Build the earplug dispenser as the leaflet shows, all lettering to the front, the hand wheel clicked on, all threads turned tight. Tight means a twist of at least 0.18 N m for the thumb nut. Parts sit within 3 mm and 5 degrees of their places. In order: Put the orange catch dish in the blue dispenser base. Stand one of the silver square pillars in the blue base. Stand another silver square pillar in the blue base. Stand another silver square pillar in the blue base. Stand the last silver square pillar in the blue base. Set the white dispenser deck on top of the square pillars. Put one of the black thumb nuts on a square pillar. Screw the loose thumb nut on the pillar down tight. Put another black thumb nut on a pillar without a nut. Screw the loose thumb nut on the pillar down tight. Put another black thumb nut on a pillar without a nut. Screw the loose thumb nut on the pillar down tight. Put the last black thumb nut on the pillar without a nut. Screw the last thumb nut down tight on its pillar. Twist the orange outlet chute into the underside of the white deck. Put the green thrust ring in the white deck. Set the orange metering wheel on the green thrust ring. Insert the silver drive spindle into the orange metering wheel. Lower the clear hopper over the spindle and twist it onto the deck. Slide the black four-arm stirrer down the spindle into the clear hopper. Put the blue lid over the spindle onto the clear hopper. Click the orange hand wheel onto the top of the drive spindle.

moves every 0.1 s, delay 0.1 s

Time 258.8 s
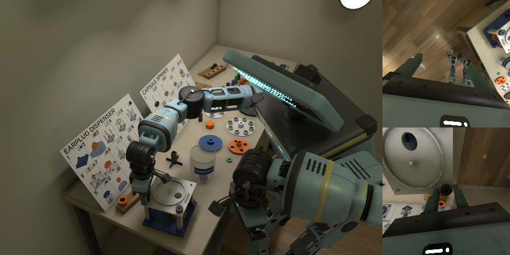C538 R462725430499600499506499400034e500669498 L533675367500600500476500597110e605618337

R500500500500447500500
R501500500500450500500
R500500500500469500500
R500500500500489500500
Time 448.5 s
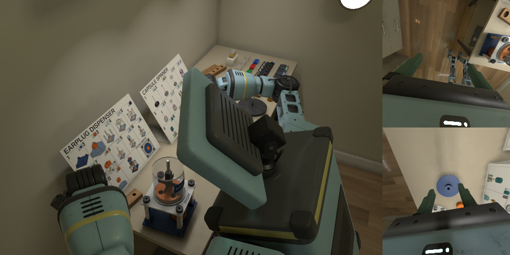C538 R520726532500600500404500529056e598674527 L451675356500600500542500591110e488618288

R510537524e504503500
R505541510
R501533502
R500523500
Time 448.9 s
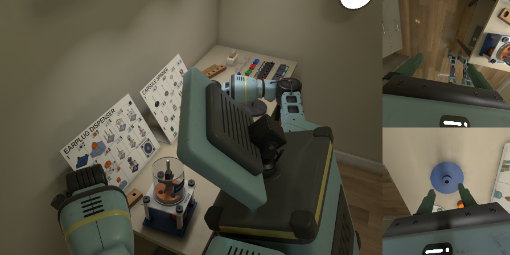C538 R524742541500600500404500529056e598676527 L451675356500600500542500591110e488618288

R499511500
hold
hold
hold
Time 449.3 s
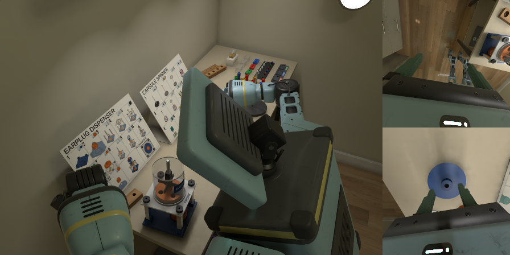C538 R524746541500600500404500529056e598676527 L451675356500600500542500591110e488618288

R500506501
R500514502
R501520502
R501521502
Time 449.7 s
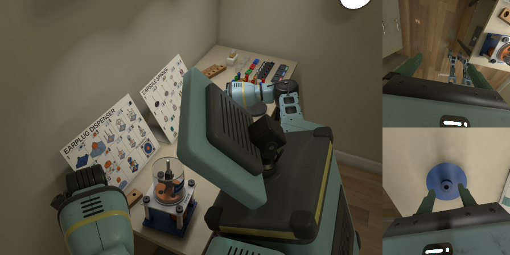C538 R524751542500600500404500530056e597677527 L451675356500600500542500591110e488618288

R500517501
R500512500
R500506500
hold
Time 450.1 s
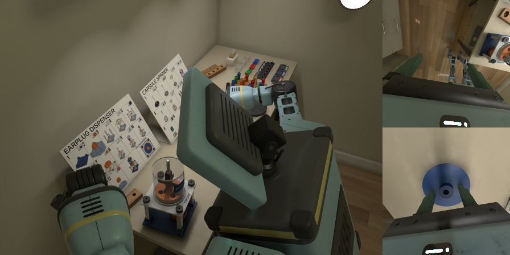C538 R524757542500600500404500529056e596678527 L451675356500600500542500591110e488618288

hold
R500500500500500500467
hold
hold
hold
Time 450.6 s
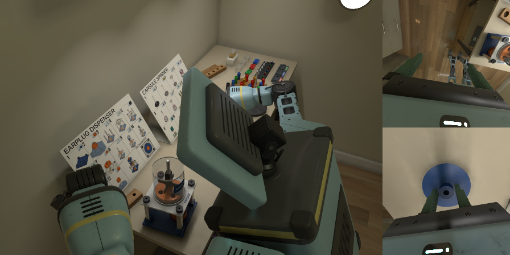C538 R524757542500600500404500529034e596679527 L451675356500600500542500591110e488618288

hold
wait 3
R500489500
R500476500
R500461500
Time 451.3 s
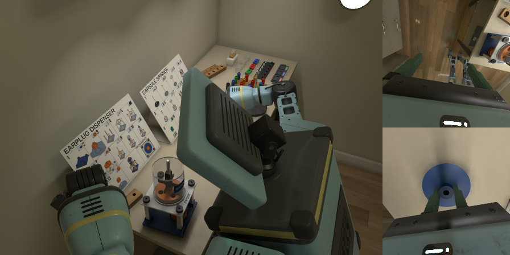C538 R524755542500600500404500529032e596678527 L451675356500600500542500591110e488618288

R499451499
R499446498
R498447493
R495457478
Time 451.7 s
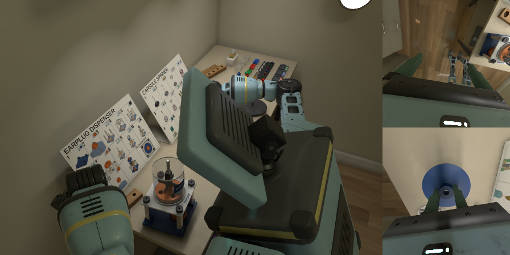C538 R524735542500600500404500529032e599675526 L451675356500600500542500591110e488618288

R492468463e495491502
R490474454e491490502
R489476451
R489478451
